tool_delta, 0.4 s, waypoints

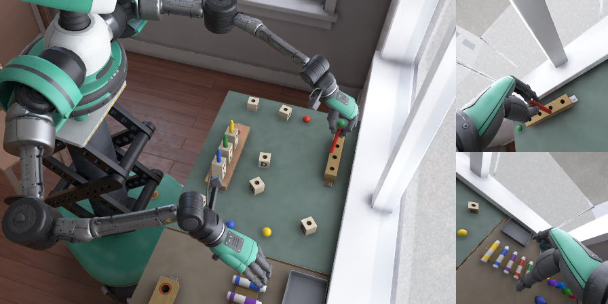R 37 965 457, 0 100 0, 95 0 -31, 96, tips 15 -12 123, 21 106 124, 4 106 125, -13 107 122, -28 104 102. L 333 1001 894, 0 100 0, -96 0 28, 5, tips 15 -36 125, 24 -57 126, 6 -54 126, -10 -41 61, -21 -40 55. Base. Camera 1157, 1 78 63, 100 -1 0

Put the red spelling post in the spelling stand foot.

R500499500t500500500 L480657490500500446495t500494498i499504499m500502499r500500500l500500500 B500500500
